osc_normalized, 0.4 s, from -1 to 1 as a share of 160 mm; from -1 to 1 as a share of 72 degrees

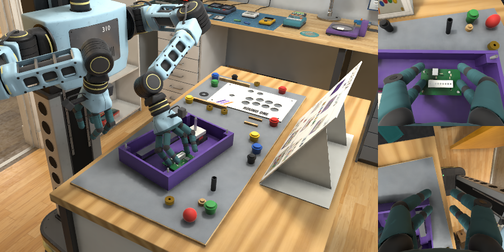R 356 -223 149, -24 2 -97, -97 3 24, 34, tips 19 -25 131, 19 25 131, -19 25 131, -19 -25 131. L 529 -56 50, 59 -2 -81, -3 -100 0, 59, tips 19 38 131, 19 -38 131, -19 -38 131, -19 40 131. Base. Camera 1082 -743 679, -52 68 -52, 78 63 3

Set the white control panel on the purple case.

[0.002, 0.000, -0.001, 0.000, 0.000, 0.000, 0.39, 0.000, 0.000, 0.000, 0.000, 0.000, 0.000, 0.000, 0.000, 0.000, 0.000, 0.000, 0.000, -0.002, 0.003, 0.101, 0.000, 0.000, 0.000, -0.06, 0.000, 0.000, 0.000, 0.000, 0.000, 0.000, 0.000, 0.022, 0.001, 0.000, -0.015, -0.001, 0.000, 0.000, 0.000]
